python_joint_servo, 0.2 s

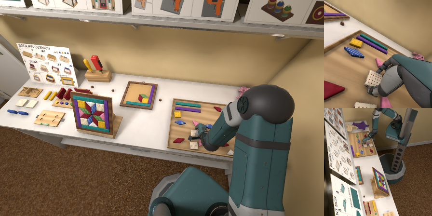R joints -41 46 137 -41 19, 357 294 21, -9 18 -98, 90 44 0, 29, tips 15 16 125, 15 76 126, 7 43 74. Torso joints 684. Base. Head 46 58. Camera -12 223 821, 37 38 -85, 72 -69 0
arm.servo_j([-0.719, 0.796, 2.385, -0.715, 0.330])
arm.gripper.move(0.029)
arm.move_thumb(0.015, 0.016, 0.125)
arm.move_index(0.015, 0.076, 0.126)
arm.move_middle(0.007, 0.043, 0.074)
torso.move(0.684)
base.move(0.000, 0.000, 0.000)
head.move(0.804, 1.011)

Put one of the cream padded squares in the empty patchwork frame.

arm.gripper.move(0.014)
arm.move_thumb(0.015, 0.022, 0.124)
arm.move_index(0.015, 0.071, 0.125)
arm.move_middle(0.007, 0.043, 0.072)
